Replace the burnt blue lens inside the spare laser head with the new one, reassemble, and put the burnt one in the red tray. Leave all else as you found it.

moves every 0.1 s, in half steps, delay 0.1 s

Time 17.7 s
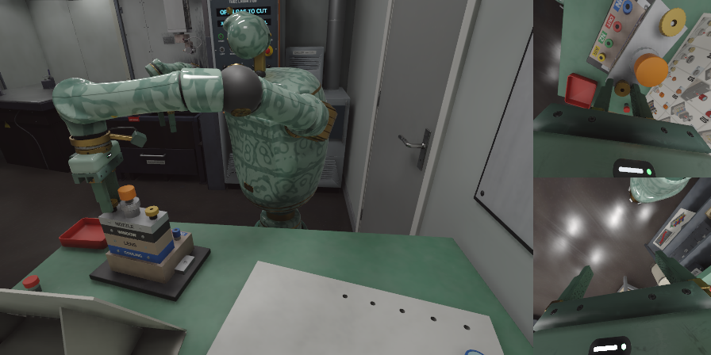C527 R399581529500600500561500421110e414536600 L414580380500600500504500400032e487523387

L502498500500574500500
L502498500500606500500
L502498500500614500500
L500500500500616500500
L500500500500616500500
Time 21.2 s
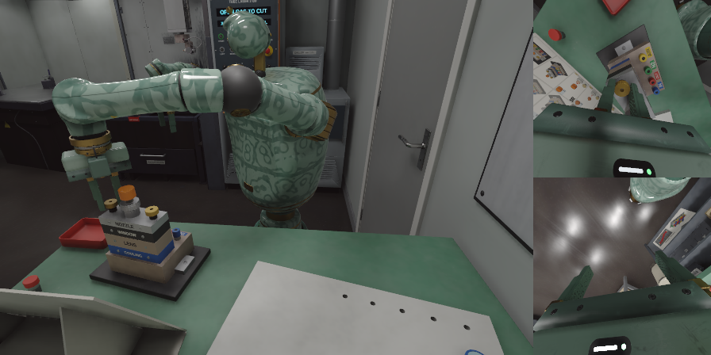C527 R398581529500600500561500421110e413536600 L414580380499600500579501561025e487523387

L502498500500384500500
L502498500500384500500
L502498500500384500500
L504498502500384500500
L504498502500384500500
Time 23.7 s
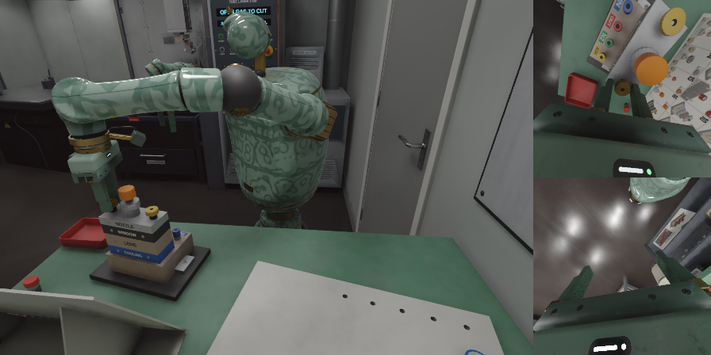C527 R399581529500600500561500421110e414536600 L414580380500600500505500400031e486523388

L502498500500550500500
L502500500500594500500
L502500500500614500500
L500500500500616500500
L500500500500616500500
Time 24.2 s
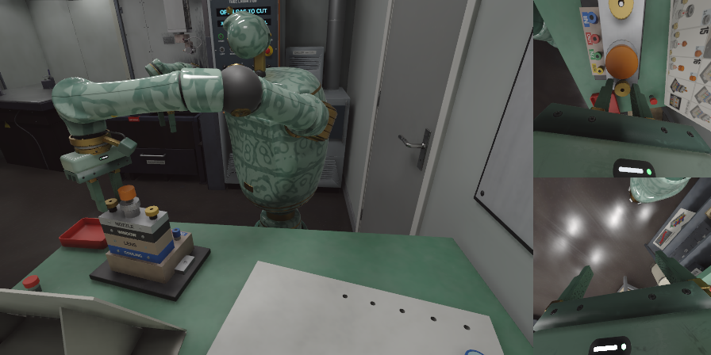C527 R399581529500600500561500421110e413536600 L414580379500600500438500421031e487523387

L500498502500616500500
L502498502500616502500
L502498500500616502500
L502498500500616500500
L500500500500616500500
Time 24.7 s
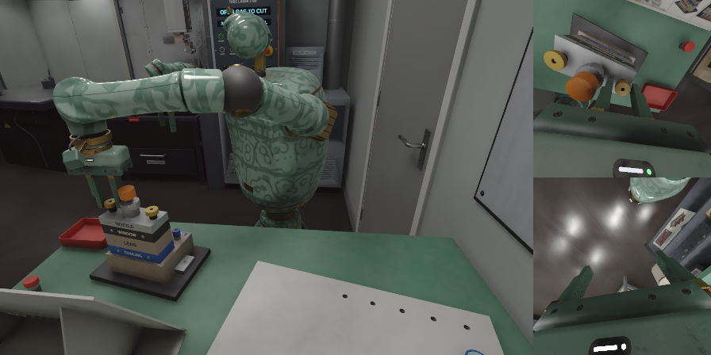C527 R399581529500600500561500421110e413536600 L414580380499600500402499521031e487523387

L500500500500614500500
L500500500500616500500
L502498500500616500500
L502498500500616500500
L500498500500616500500
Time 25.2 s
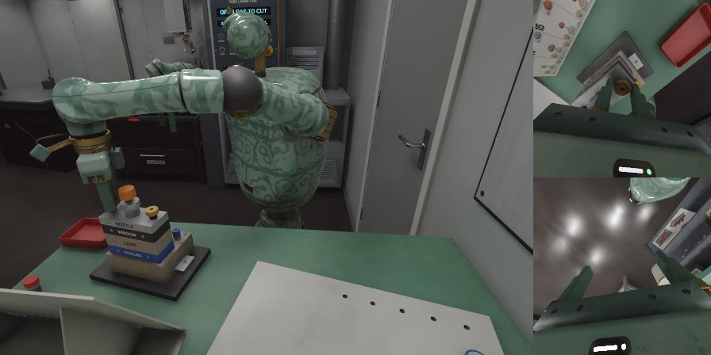C527 R399581529500600500561500421110e413536600 L414580380500600500476500597031e487523387

L500500500500616500500
L500500500500616500500
L502500500500616500500
L502500500500616500500
L500498500500616500500
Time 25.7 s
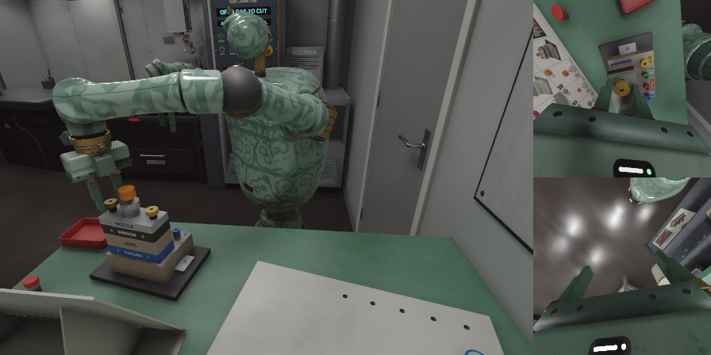C527 R399581529500600500561500421110e413536600 L414580380500600499577500564031e487523387

L500498502500614500500
L500500502500616500500
L502500500500616500500
L502498500500608498469
L502498500500566498500
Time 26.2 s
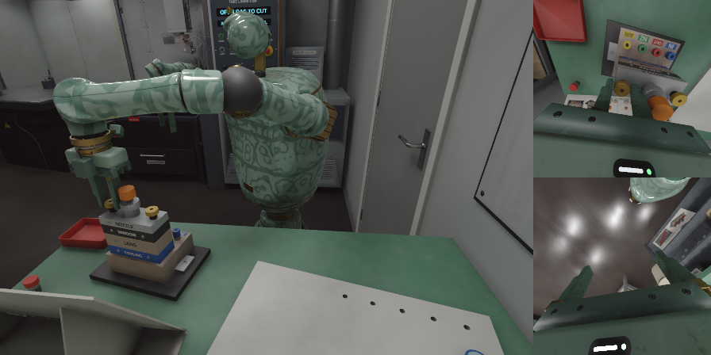C527 R399581529500600500561500421110e413536600 L414580380499600499591500460026e487523387

L500498500500522500500
hold
L500498500500492500500
L500498500500450500500
L500498500500406500500
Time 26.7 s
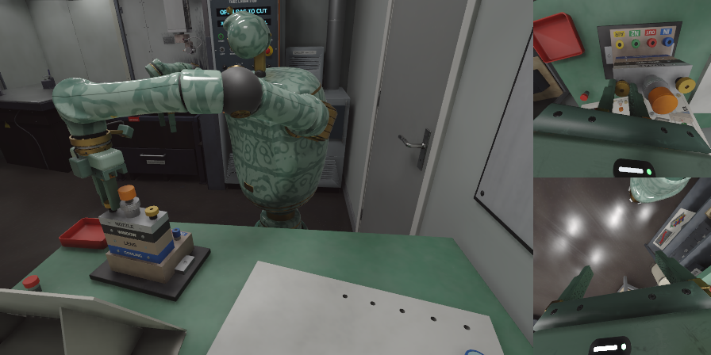C527 R399581529500600500561500421110e413536600 L414580380500600499586500449023e487523387

L500498500500388500500
L502498500500384500500
L502498500500384500500e504494502
L502498500500384500500
L502498500500384500500
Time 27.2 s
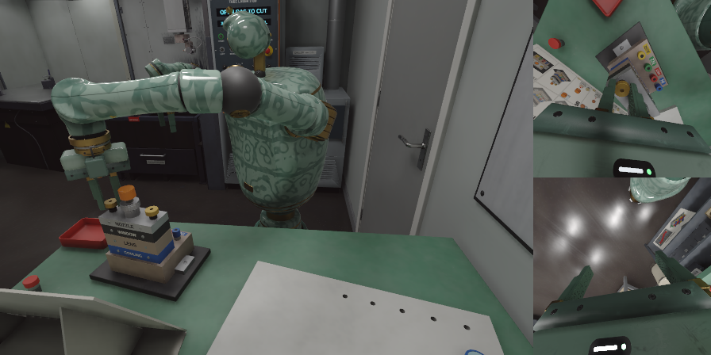C527 R398581529500600500561500421110e414536600 L414580380500600500586500552023e486523387

L502498500500382500500
L504498500498384500500
L504498500498384500500
L504498500500384500500
L504498500500384500500
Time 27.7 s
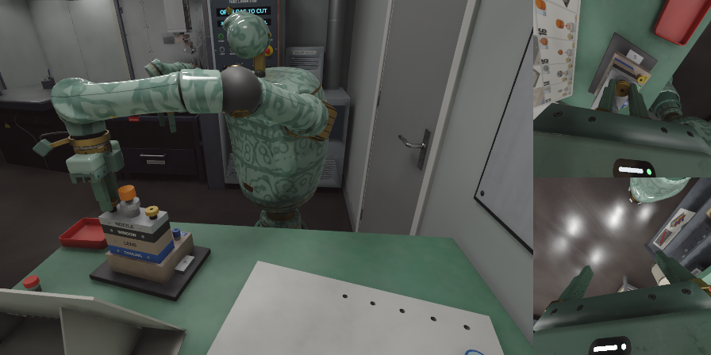C527 R398581529500600500561500421110e413536600 L414580379500600500490500600023e487523387

L504498502500384500500
L504498502500384500500
L504498502500384500500
L504498502500384498500
L504498502500384498500e497494506
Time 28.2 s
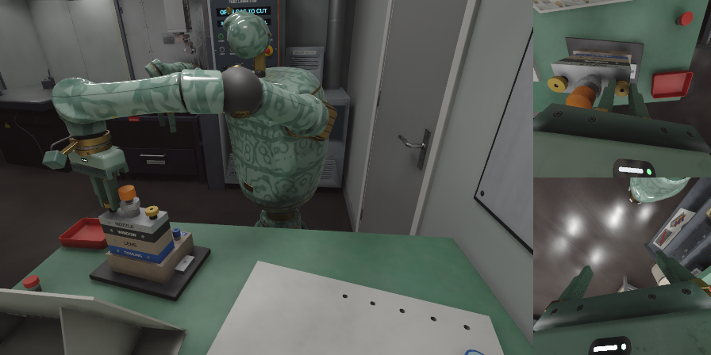C527 R398581529500600500561500421110e413536600 L414580379499600500406499535023e487523387

L504498502500386500500
L502498502500384500500
L502498502500384500500
L502498502500384500500
L502498502500384500500
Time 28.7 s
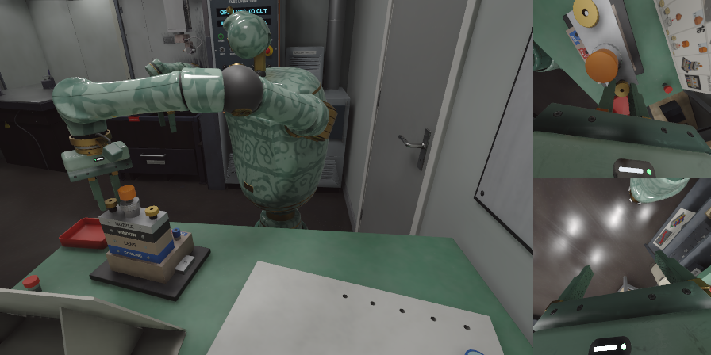C527 R399581529500600500561500421110e413536600 L414580379499600499427499431023e487523387

L502498502500384500500
L502498502500392500500
L500498502500434500500
L500498500500478500500
L500498500500496500500
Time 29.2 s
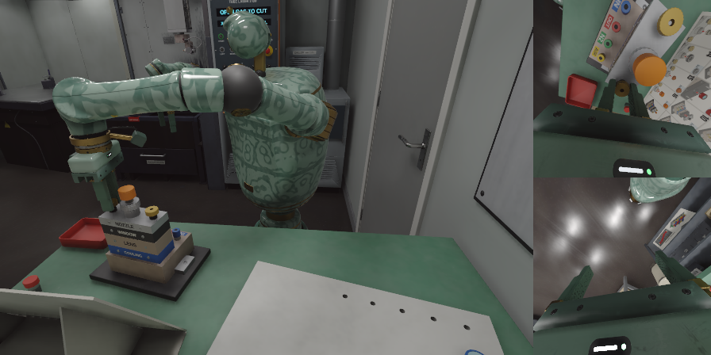C527 R399581529500600500561500421110e413536600 L414580379500600499504499400023e487523387

hold
L500498500500500500510
L500498500500500500508
hold
hold
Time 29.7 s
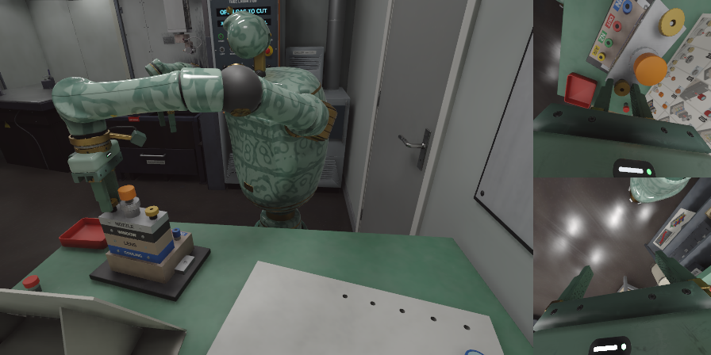C527 R399581529500600500561500421110e413536600 L414580379500600499505499400031e487523387

L502498500500510500500
L502498502500550500500
L502500502500594500500
L502500500500612500500
L500498500500616500500
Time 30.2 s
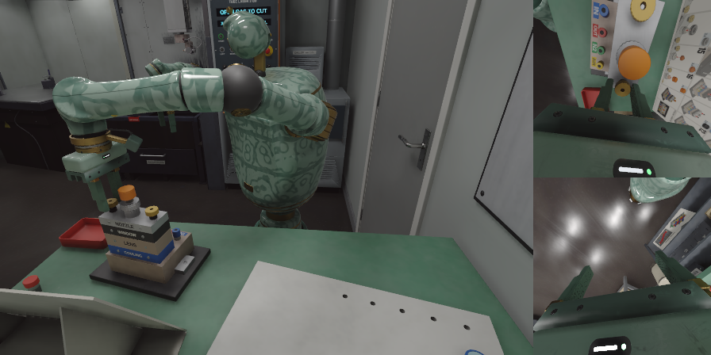C527 R399581529500600500561500421110e413536600 L414580380499600499457499410031e487523387

L500498500500616500500
L502500500500616500500
L502500500500616500500
L500500500500616500500
L500498500500616500500
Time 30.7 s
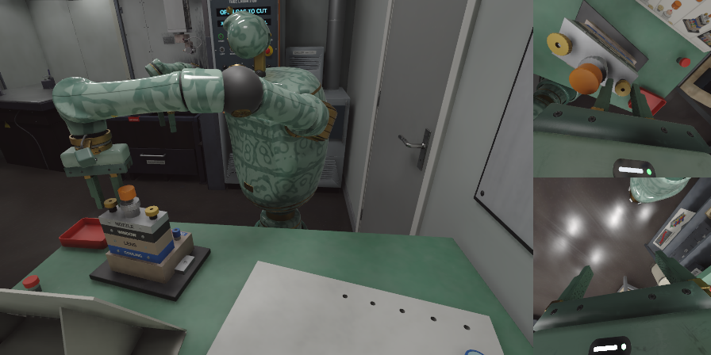C527 R399581529500600500561500421110e413536600 L414580380499600500400499499031e487523387

L500498502500616500500
L502498500500616500500
L502500500500616500500
L500500500500616500500
L500500500500616500500
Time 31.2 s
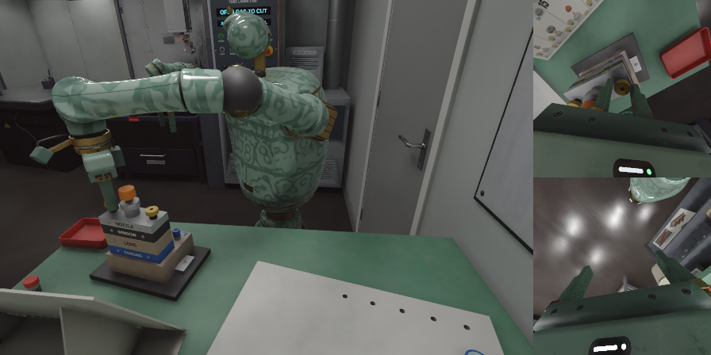C527 R399581529500600500561500421110e413536600 L414580380500600500455500589031e487523387

L500498500500616500500
L502498500500616500500
L502500500500616500500
L500500500502614500500
L500498500502614500500
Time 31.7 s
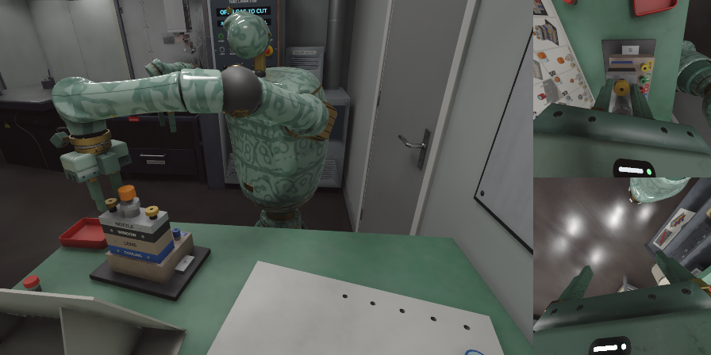C527 R399581529500600500561500421110e413536600 L414580380500600499561500579031e486523387

L500498500500616500500
L502498500500616500500
L502500500500616500500
L500500500500616500500
L500500500500608500469
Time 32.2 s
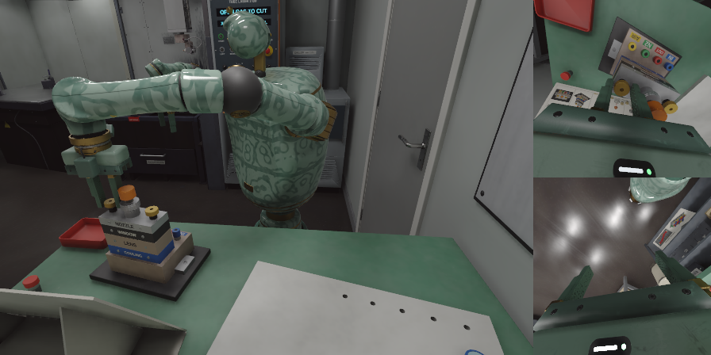C527 R399581529500600500561500421110e413536600 L414580379500600499598500480031e487523387

L502498502500566500500
L502498502500522500500
hold
L502498502500492500500
L502498502500450500500
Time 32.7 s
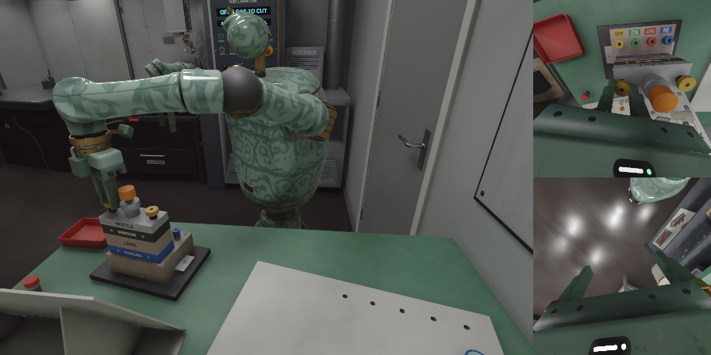C527 R398581529500600500561500421110e413536600 L414580379500600499583500444025e487523387

L502498502500406500500
L502498502500388500500
L502498502500384500500e502494504
L502498502500384500500
L502498502500384500500
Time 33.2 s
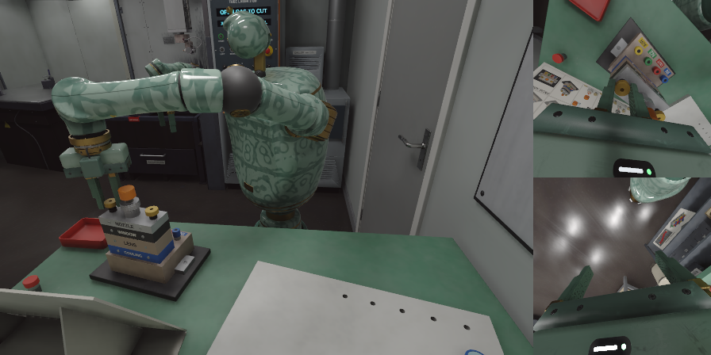C527 R399581529500600500561500421110e413536600 L414580379500600499595500532025e487523387

L502498502500384500500
L502498502500384500500
L502498502500384500500
L502498502500386500500
L502498502500384500500
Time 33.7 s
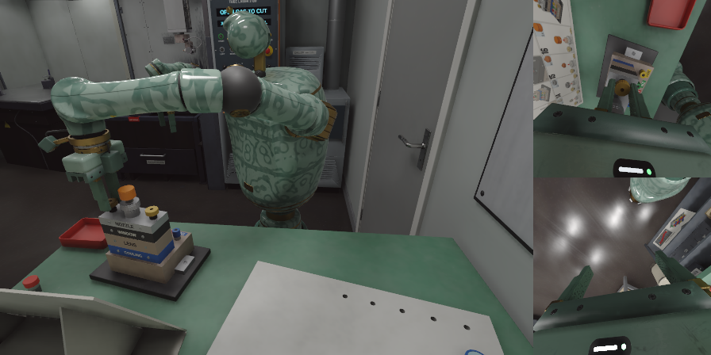C527 R399581529500600500561500421110e413536600 L414580379500600500513500599025e486523388

L502498500500384500500
L502498500500384500500
L502498502498384500500
L502498502498386500500
L502498502500384500500
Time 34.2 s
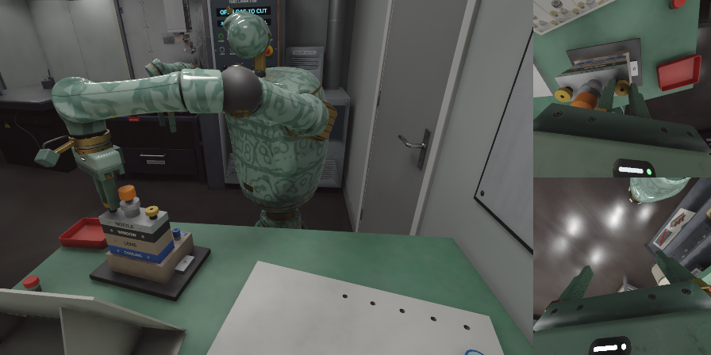C527 R399581529500600500561500421110e413536600 L414580379499600500416500555025e487523387

L502498502500384500500
L502498502500384500500e498494504
L502498502500384500500
L502498502500384500500
L502498500500384500500
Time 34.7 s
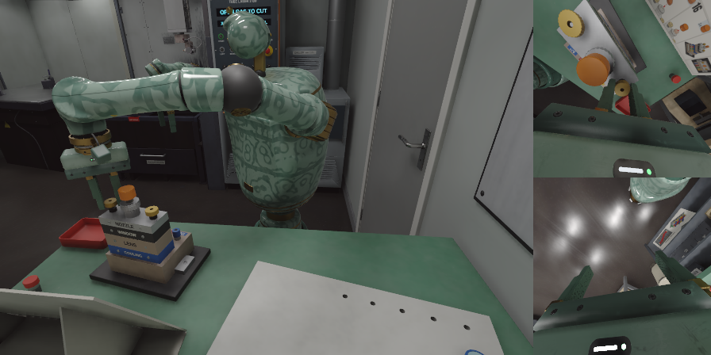C527 R399581529500600500561500421110e413536600 L414580380499600500414499449025e487523387

L502498500500384500500
L502498500500386500500
L502498500500394500500
L502494500500434500500
L502492502500478500500
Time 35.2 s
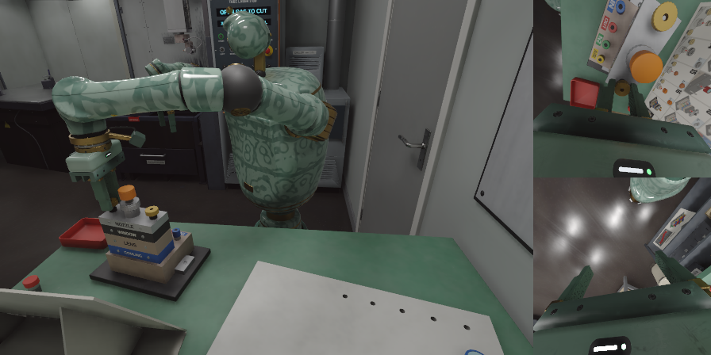C527 R398581529500600500561500421110e413536600 L414579379500600499500499400025e487523388

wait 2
L502498500
hold
L502496500
L502486500
L504476504500502500500
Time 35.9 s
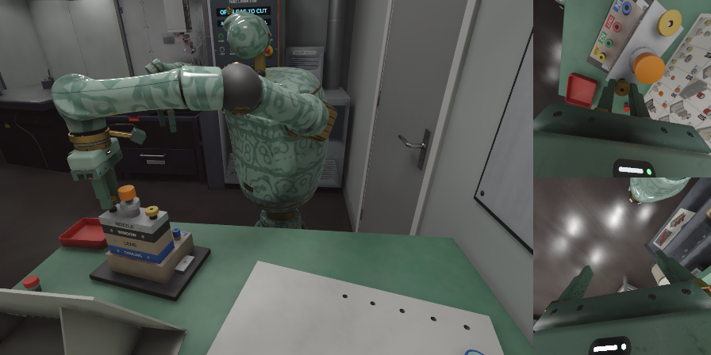C527 R398581529500600500561500421110e413536600 L414578380500600499504499400025e487522388

L512480517500522500500
L523490532500548500500
L535508550500572500500
L546526563502590500500
L547540567502598500500
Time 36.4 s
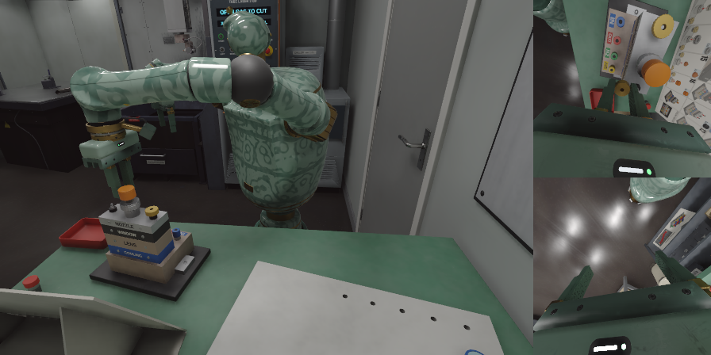C527 R399581529500600500561500421110e413536600 L420577388499600499461499408025e492518386

L544550565500600498500
L540560558500600498500e514512485
L537570552502602498500e510518485
L532576543502602500500
L526582537500602500500
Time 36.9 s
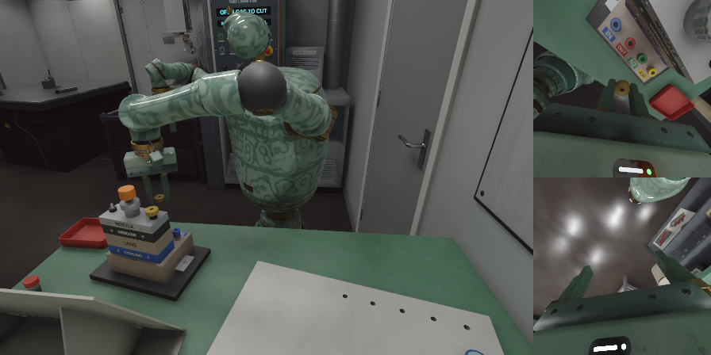C527 R399581529500600500561500421110e413536600 L431594404500600500402500480025e498521380

L521586528500602500500
L516586522500598500500
L511578513500588500500
L505566507500572500500
L502546502502542500500
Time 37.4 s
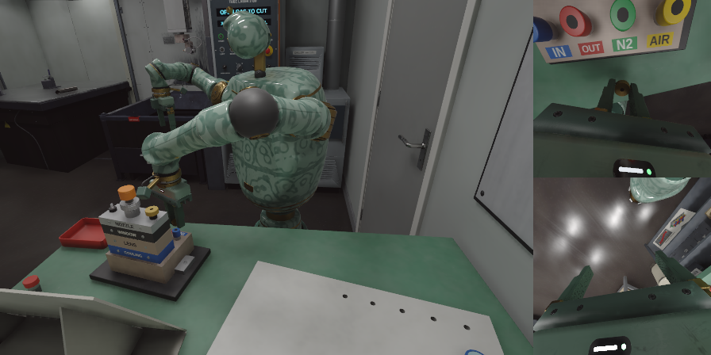C527 R399581529500600500561500421110e413536600 L435617410500600500424500565025e494532378

L502528500
L502518500
L500516500
L500508500
L500502500
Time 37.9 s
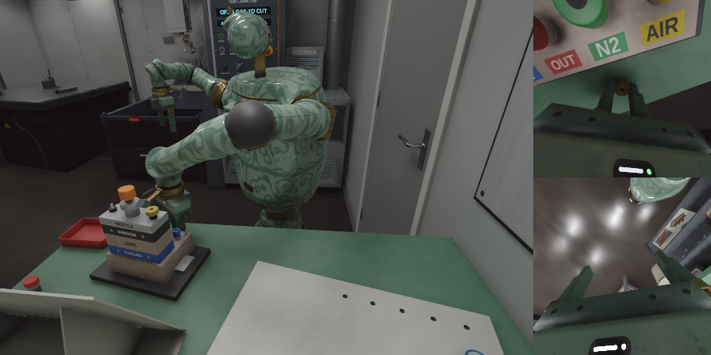C527 R399581529499600500561500421110e413536600 L435624411500600500433500574025e492537378

hold
hold
L500502500500500500510
L500502500500500500509
hold
hold
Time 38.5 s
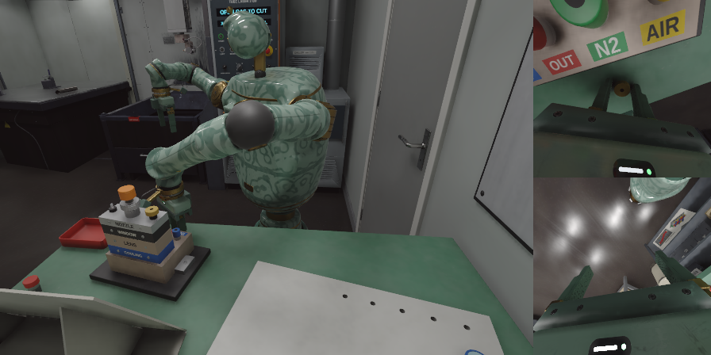C527 R399581529500600500561500421110e413536600 L435624411500600500433500574034e492537378

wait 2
L500484500
L500466500500506500500
L502446498500532500500
L502430496500560500500
L501414492500580500500
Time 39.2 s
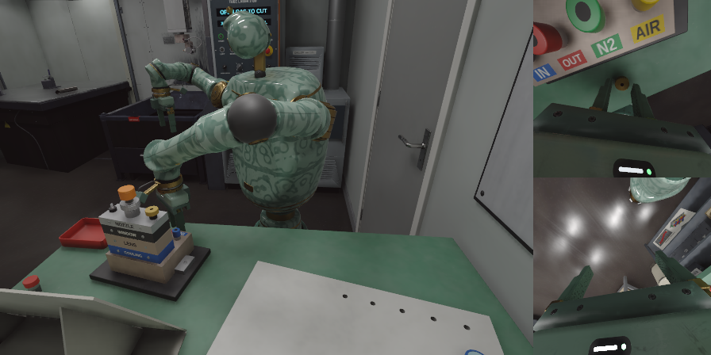C527 R399581529500600500561500421110e413536600 L435617410500600500441500581034e494533378

L501404486500590500500
L502400478500596500500
L503402470500596500500
L502406460500596498500
L505410452500596498500
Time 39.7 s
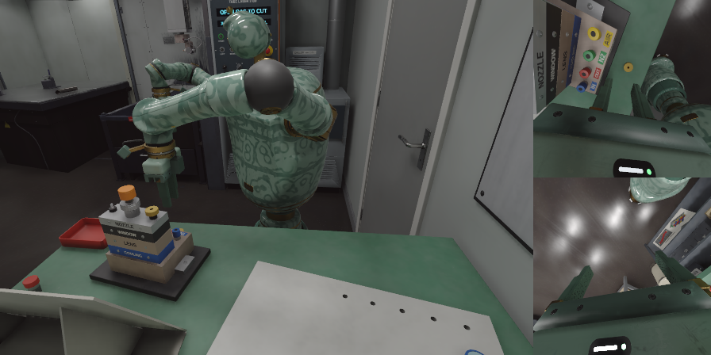C527 R399581529500600500561500421110e413536600 L436591405499600500522500598034e502519379

L506416446500596500500
L504424438500596500500e525470509
L506432426500596500500e519474510
L506442420498596500500
L508460420498588500500
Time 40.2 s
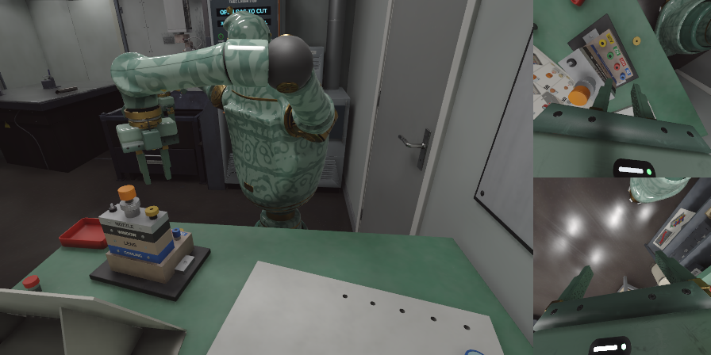C527 R399581529500600500561500421110e413536600 L437569389499600500591500542034e510510381

L508476424498576500500
L506492444498556498500
L503504468498534498500
L501504486498516500500
hold
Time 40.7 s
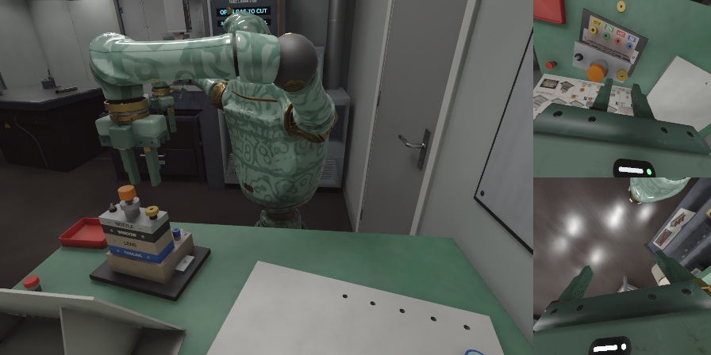C527 R399581529499600500561500421110e414536600 L439563372500600500598500482034e511511381

hold
L500500500
L500504500500502500500
L502518500500518500500
L502534500500538500500
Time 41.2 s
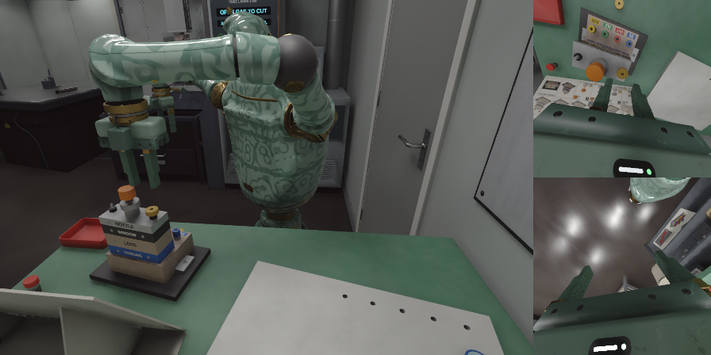C527 R399581529500600500561500421110e414536600 L439564372500600499598500479034e511511380

L502554500500560500500
L502568500500570500500
L500556500500546500500
L500534502500516500500
L502518502
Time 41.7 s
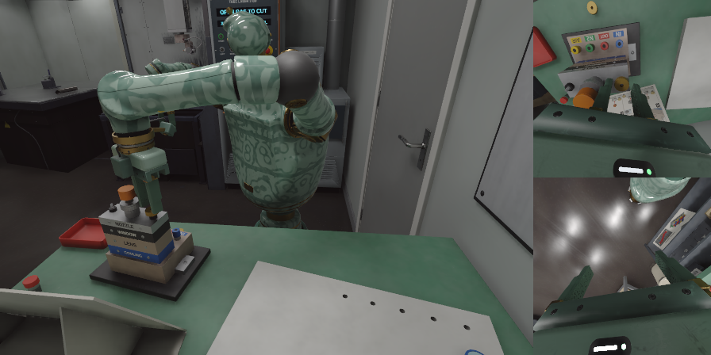C527 R399581529500600500561500421110e414536600 L439578371500600499577500437034e511517377

L502508500500500502467
hold
hold
hold
hold
hold
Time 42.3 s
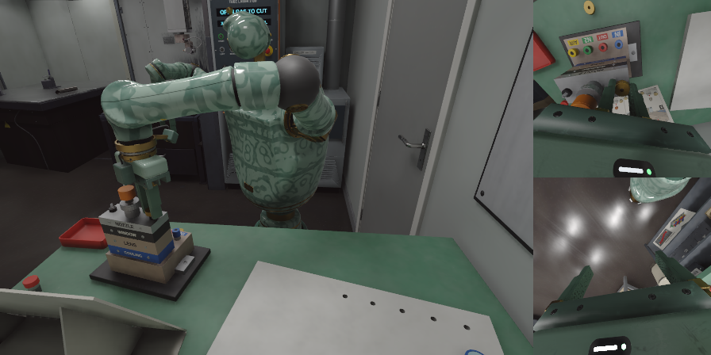C527 R399581529500600500561500421110e414536600 L439581372499600499576500435023e512519376

L500500500500450500500
L500500500500400500500
L500500500500384500500
L500500500502384500500e500496502
L502500500502384500500
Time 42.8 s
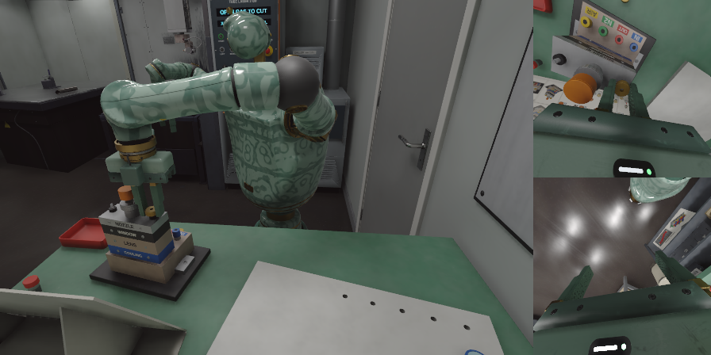C527 R399581529500600500561500421110e414536600 L439580372499600499600501501023e512519376

L502500500500384500500
L502500500500384500500
L502500500500384500500
L502500500500384500500
L502500500500382500500
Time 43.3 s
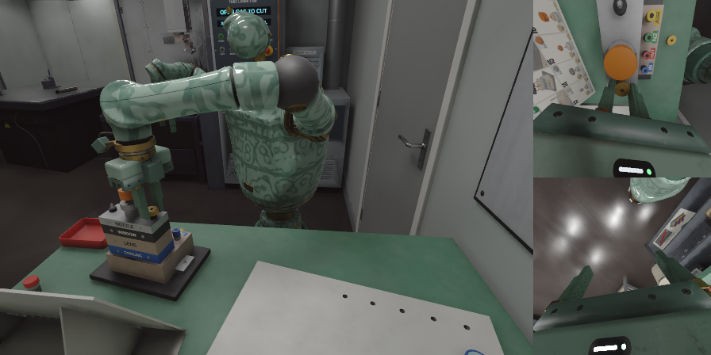C527 R399581529500600500561500421110e413536600 L439580372500600499543501590023e511519376

L502500500500382500500e500496502
L502500500500384500500
L502500500500384500500
L502500502500384500500
L502500502500384500500
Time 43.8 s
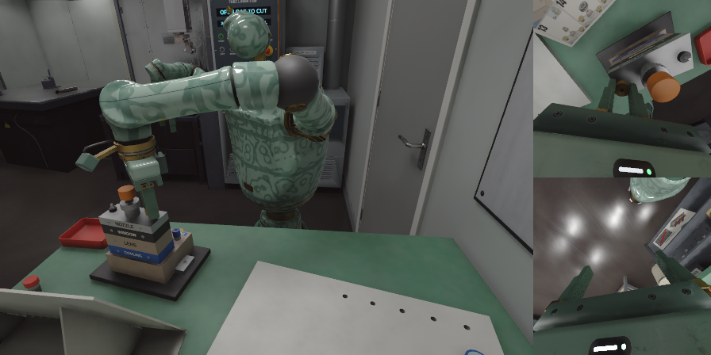C527 R398581529500600500561500421110e413536600 L439580371500600499438500578023e511518376

L502500502500384500500
L502500502500384500500e502496502
L502500502500384500500
L502500502500384500500
L502500502500384500500
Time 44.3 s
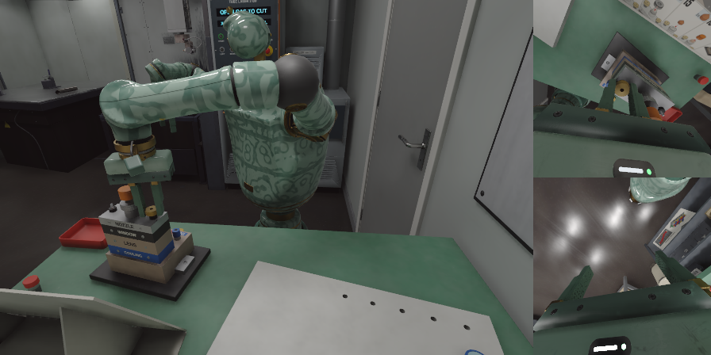C527 R399581529500600500561500421110e413536600 L439580371500600500402500478023e511518376

L502500502500384500500
L502500502500384500500
L502500502500384500500
L502500502500392500500e502496502
L502500502500434500500
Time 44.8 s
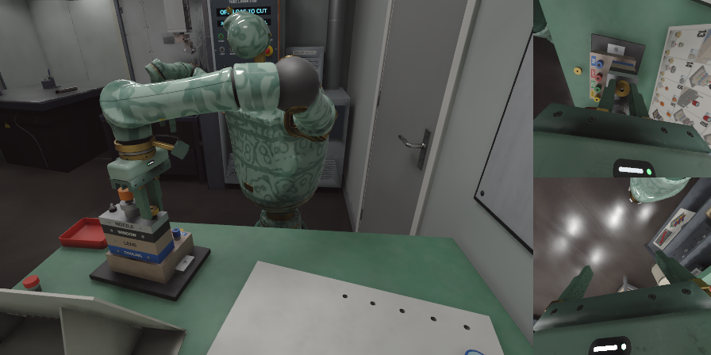C527 R399581529500600500561500421110e413536600 L439580371500600500476500403023e512519375

L500500500500478500500
hold
hold
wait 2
L502500500500500500510
L502500500500500500508
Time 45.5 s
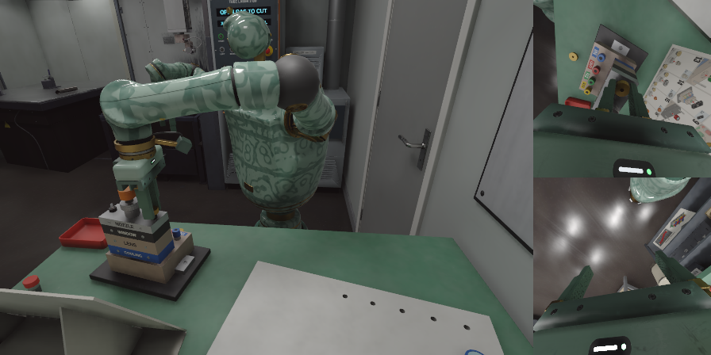C527 R399581529499600500561500421110e414536600 L439580372500600500496500400023e511518376

hold
L500498502
L500498502500528500500
L500500500500574500500
L500500498500606502500
